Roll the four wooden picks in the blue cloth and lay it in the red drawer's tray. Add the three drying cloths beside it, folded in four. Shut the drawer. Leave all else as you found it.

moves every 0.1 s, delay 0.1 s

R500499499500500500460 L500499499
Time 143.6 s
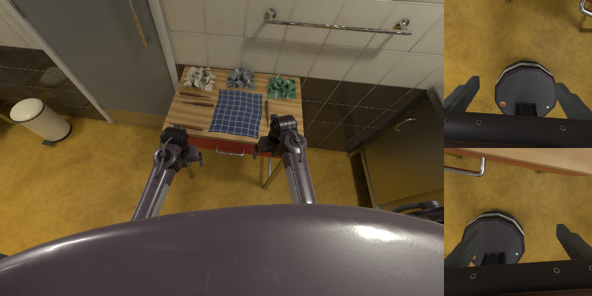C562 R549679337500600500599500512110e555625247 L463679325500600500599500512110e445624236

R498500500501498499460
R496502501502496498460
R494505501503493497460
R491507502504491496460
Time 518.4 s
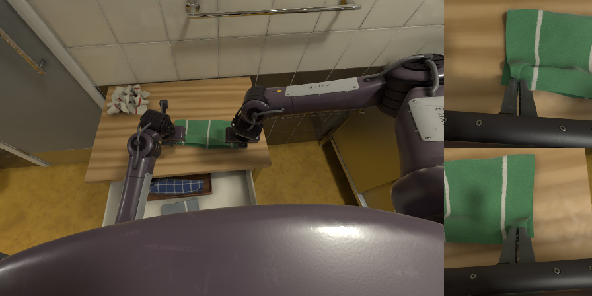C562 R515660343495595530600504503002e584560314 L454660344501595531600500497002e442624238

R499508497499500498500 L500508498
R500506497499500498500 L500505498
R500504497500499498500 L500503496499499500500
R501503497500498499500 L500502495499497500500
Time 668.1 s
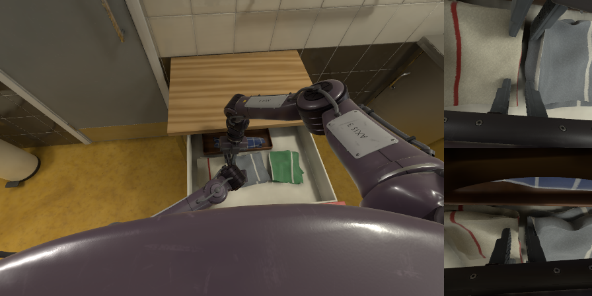C562 R508691336488593466598517512020e555576315 L510690317503595533599493512020e437623247

R505484500501501500500e511486504 L502484499
R506483499 L498483498
R507480499501500500500 L495482497
R508478499502500500500 L493480496
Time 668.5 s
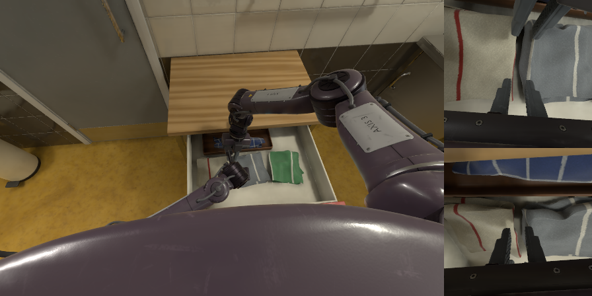C562 R511684336487594467598517511020e562569317 L511684316503594533599493512020e435622246

R509477498 L492478496
R510477498501500500500 L490477496
R511476499502500500500 L489478495
R513477498503501500500 L489479494
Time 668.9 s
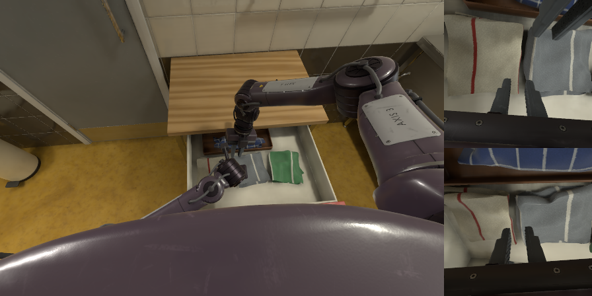C562 R515674336487595470598517512020e572563317 L507674315503594533599493512020e431622244

R516479497503501500500 L488479493
R519479496504500500500e524483495 L487479492499500499500
R523479494505500499500e527481492 L485480491
R525480491505501499500e530483488 L483481489499500499500
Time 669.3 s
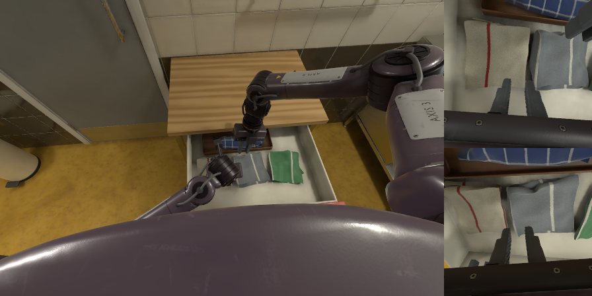C562 R523664335487596476598516512020e584555314 L501665312504595532599492512020e426622240

R528480489504501500500 L482480489499500499500
R530480489504501500500 L481480488498500499500
R530482489505501499500 L481482488
R528484490504500499500 L482484488499500499500
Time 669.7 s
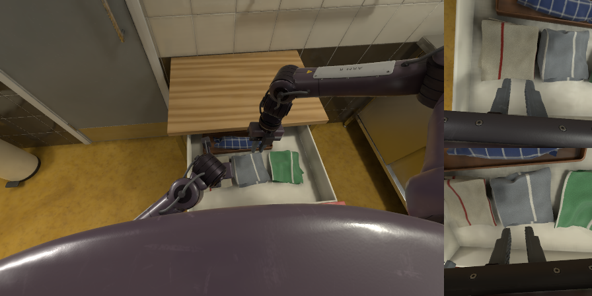C562 R536656331487598484598515511020e600549306 L493656307506595530599490512020e423622231

R523487492503500499500 L485487491e500499483
R516491493 L490491493e501500488
R508495496501500500500 L494496496e501500495
Le501500499
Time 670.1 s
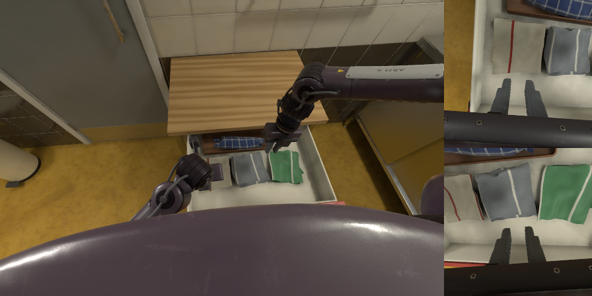C562 R545651328488598488598514512020e607547300 L488651304507595529599489512020e422621225

hold
hold
hold
hold
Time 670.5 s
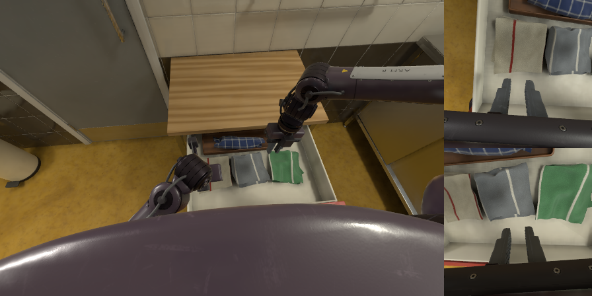C562 R545651328488598488598514512020e608547300 L488651304507595529599490512020e422621225

R496505500
R491512501500500499500
R487519502
R484524503501500499500
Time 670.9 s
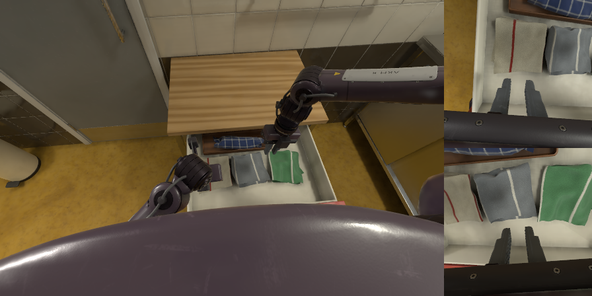C562 R542656329488599488598513512020e604549303 L488651304507595529599490512020e422621225

R483528503502500498500e477513518
R482529503502501498500e475513517 Le503501500
R482528502502501498500e476519514
R483527502502500498500e480525509
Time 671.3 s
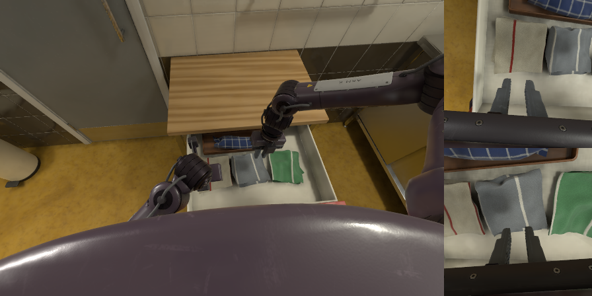C562 R535669331491599490599510511020e594556310 L488651304507595529599490512020e422621225

R486526502e483524506
R487525502501500498500 L500499499
R488524501
R488523501501500499500
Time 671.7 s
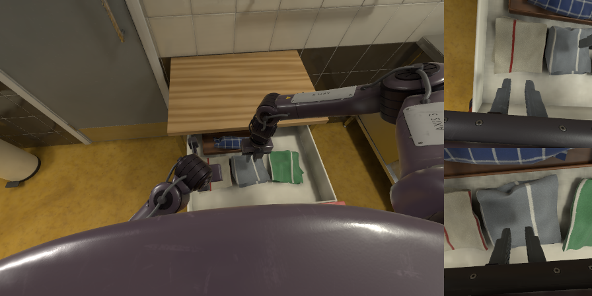C562 R529681332494599491599507512020e585566313 L488651304507595529599490512020e422621225

R490522501
R491521500501500500500
R492517500
R492513500
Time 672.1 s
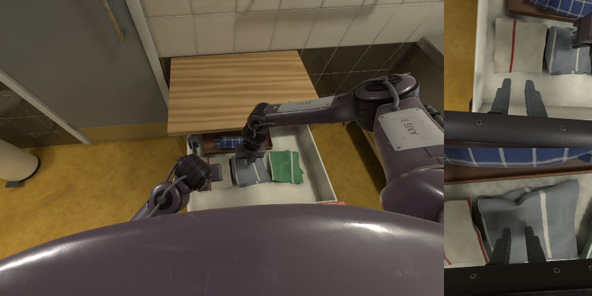C562 R525691332494599492599506512020e579572313 L488651304507595529599490512020e422621225

R492509500
R491505498
R491502499e491501502
R492502498e491501502
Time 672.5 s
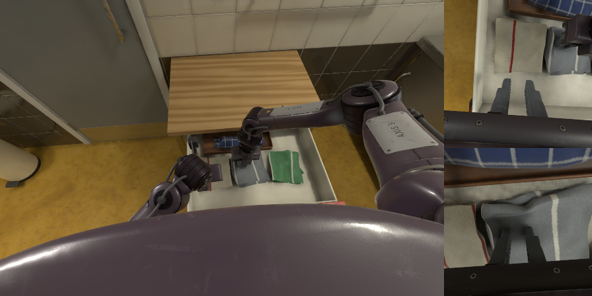C562 R521694332494599492599507512020e575574314 L488651304507595529599490512020e422621225

R494501498e494501501
R495498498
R497490498
R498483498
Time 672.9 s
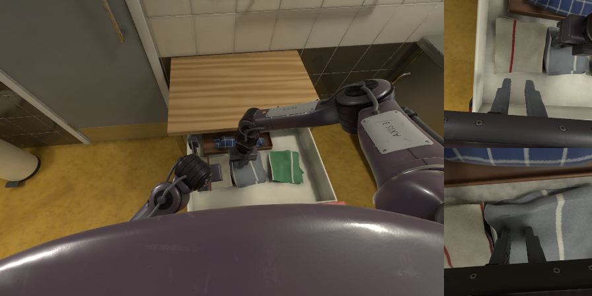C562 R519692331494600492599507512020e574574314 L488651304507595529599490512020e422621225

R499477498
R501474496501500500500
R502473495503500501500
R503473493504500501500e516483499
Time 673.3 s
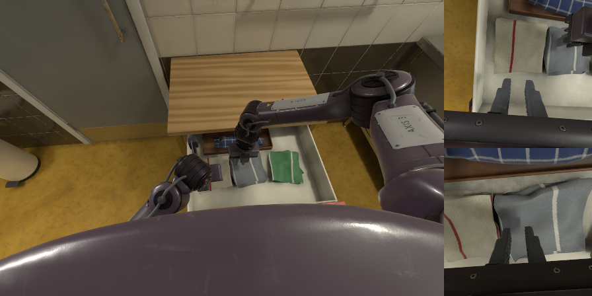C562 R519682330494600494599507512020e580568314 L488651304507595529599490512020e423621225

R504471491504501501500
R506470489503501501500
R508468486503500501500
R509467485504500501500
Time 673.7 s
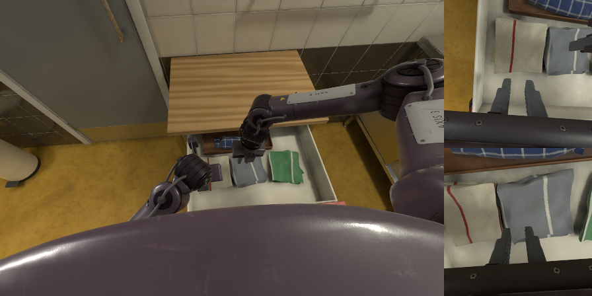C562 R521668326492600500599508512020e589560312 L488651304507595529599490512020e423621225

R510468484504500500500e520483491
R509471484503500500500e518482492
R507476487502500500500
R505483491501500500500
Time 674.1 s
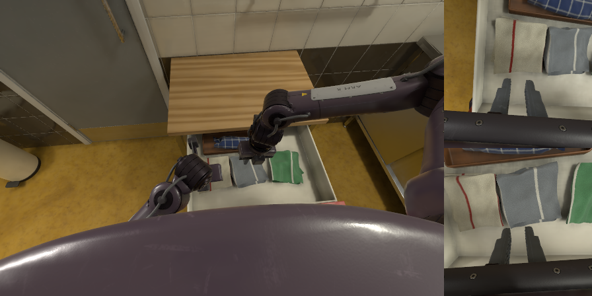C562 R525655320491599505599508512020e597554308 L488651304507595529599490512020e422621225

R503491495
hold
R499499499500500500500
hold
hold
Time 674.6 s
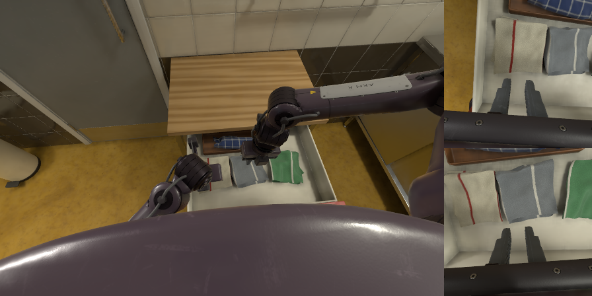C562 R526653318491599506599509512020e599553307 L488651304507595529599490512020e422621225

hold
B496500500
B483500500
B468500500
B457500500
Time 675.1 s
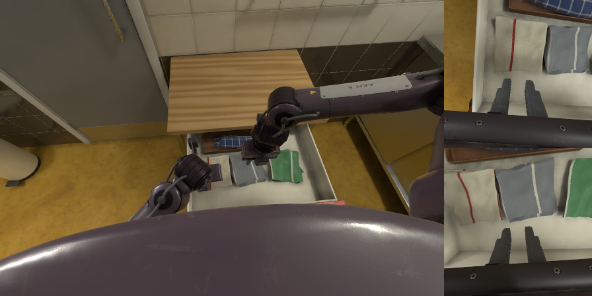C562 R526654317491599505599509512020e600552302 L488651302507596528599490512020e422621220

B455500500
L499499498500500500500 B463500500
B478500500
hold
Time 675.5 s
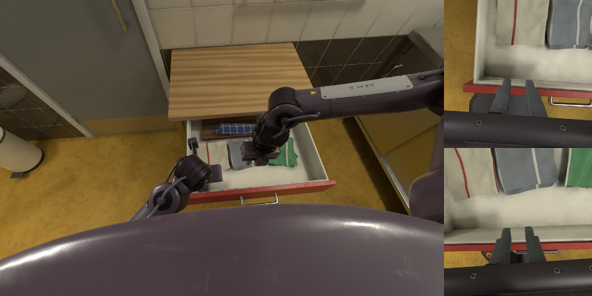C561 R526653320491599506599508512020e599553310 L487650305507595530599490512020e423621228

hold
hold
L500499498
hold
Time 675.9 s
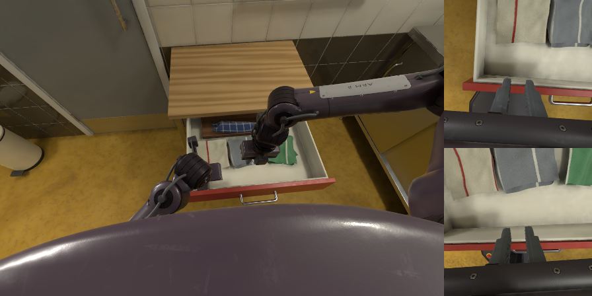C562 R526654318491599505599508512020e599553306 L488651304507596528599490512020e423621224

hold
hold
hold
hold
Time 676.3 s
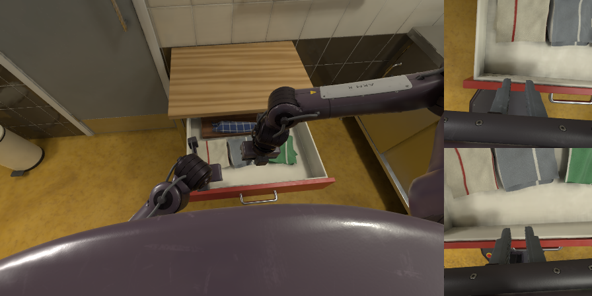C562 R526653319491599506599508512020e599553307 L488651304507596529599490512020e423621226

hold
R500499494501500500493
R501499489502500500500
R502500485503500500500
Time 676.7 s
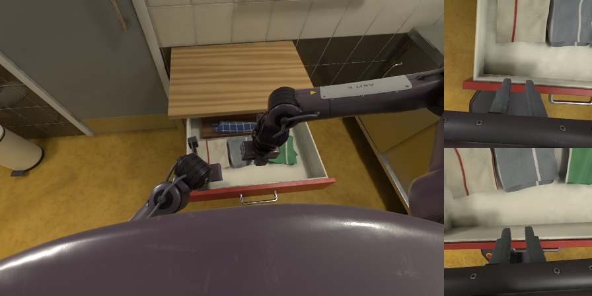C562 R526653317491599507599508512020e600553306 L488651304507596529599490512020e423621225

R502501482504501500500
R502502479505501500500
R502503478505500500500
R502504479505500500500
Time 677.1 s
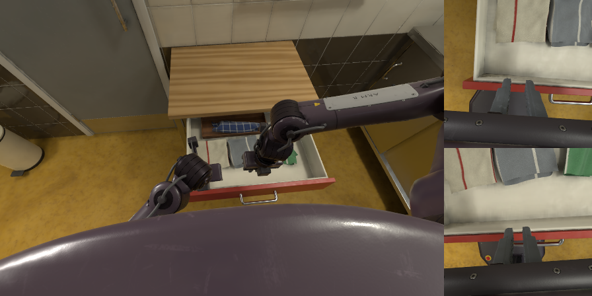C562 R528654309491599513599508512013e602555305 L488651304507596529599490512020e423621225

R502505480505500500500
R502505482505500501500
R502506484505501501500e506516491
R503507486506501500500e507520490
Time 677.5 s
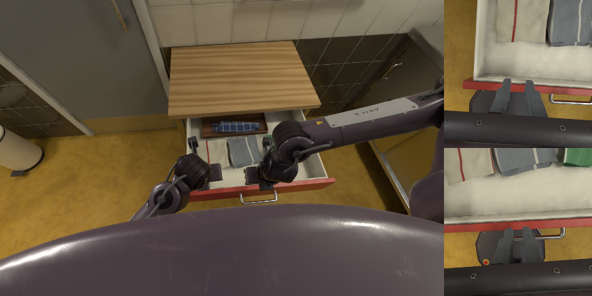C562 R529656301490597521599508512013e604560303 L488651304507596529599490512020e423621225

R503508487506500500500e508519488
R502508489505500500500e509517488
R502509490505500500500e509514487
R502511491505500501500e511509485
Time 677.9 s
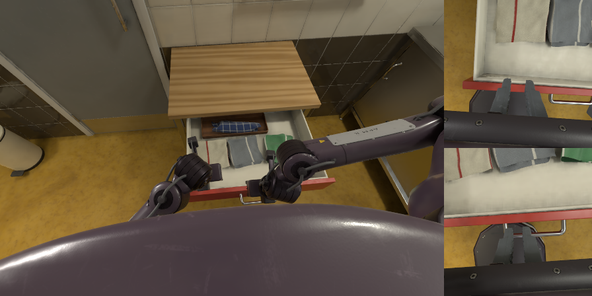C562 R530660296490595528599507512013e607568297 L488651304507596529599490512020e423621225

R502514492505500501500e511505487
R502516493505500501500
R502517495505501501500
R502516498505501501500e495500505
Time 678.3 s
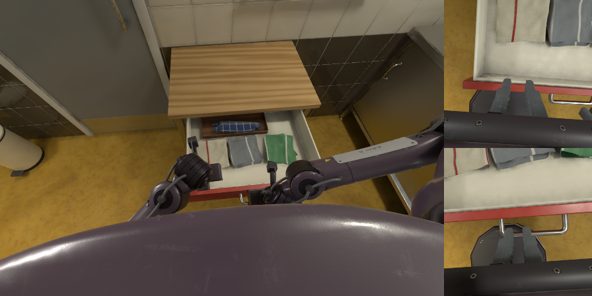C562 R531667293489593535599507512013e609569295 L488651304507596529599490512020e423621225

R501514500505500500500e493504506
R500513500e491506507
R499511500502500501500e491506506
R499509501502500501500e493506504
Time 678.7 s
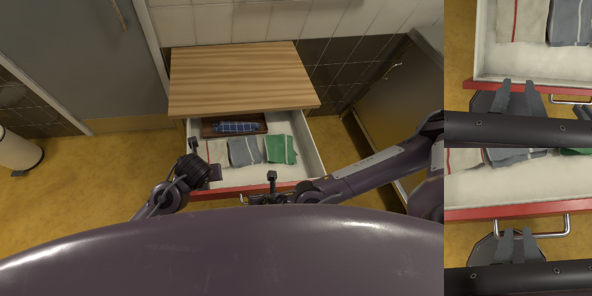C562 R532674293489591540599506512013e606572297 L488651304507596529599490512020e423621225

R499508500502500500500e496506502
R499505500e498506499
R499503500501500500500e500504498
Re500502499
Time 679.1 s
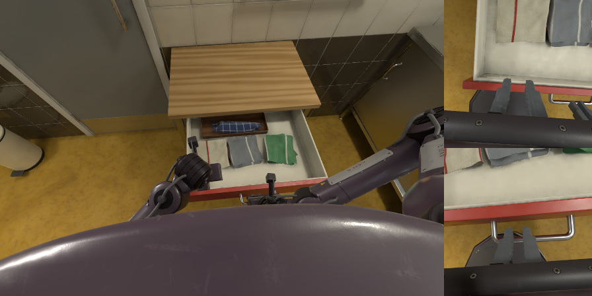C562 R532677294489590542599507512013e605574297 L488651304507596529599490512020e423621225

R499500499
hold
hold
R500500500e504501496
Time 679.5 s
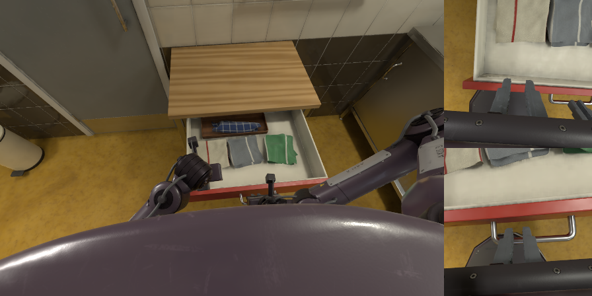C562 R532677294489590543599507512013e604574297 L488651304507596529599490512020e423621225

Re505502494
R500499501e505503493
R499499503501500500500e505503493
R499499505e505503493
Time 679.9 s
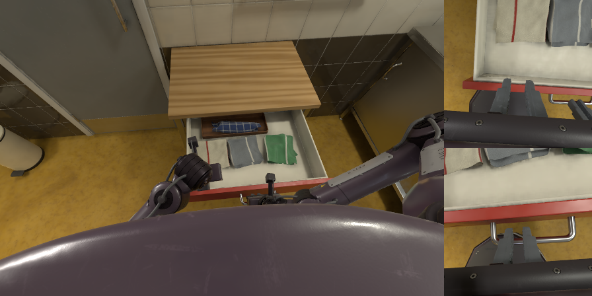C562 R532677295489590543599507512013e606576295 L488651304507596529599490512020e423621225

R499500506e505502493
R499500506501500500500e505503493
R499499506e504503493
R499499508501500500500e504502494
